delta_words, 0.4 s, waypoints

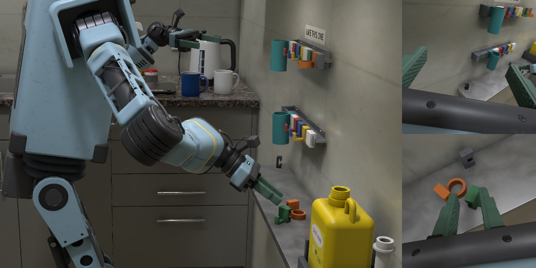R 197 513 1352, 80 57 -17, -20 -1 -98, 28. L 23 203 1989, 81 7 -59, -59 9 -80, 110. Base. Camera 572, 0 25 97, 100 -2 0

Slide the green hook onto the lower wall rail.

R right 2 near 11 ccw 21 open 4 B500500500
